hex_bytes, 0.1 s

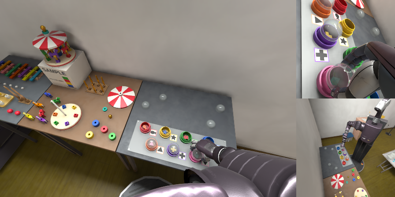R 215 632 159, 0 100 0, -58 0 82, 40, tips 12 13 104, 20 66 105, 5 65 105, -9 36 47, -18 35 43. Base. Head -20 54. Camera 680, 0 81 58, 100 0 0

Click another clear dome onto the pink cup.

800800800800800800B23800800800800800800800800800800800800800800800800800800800800
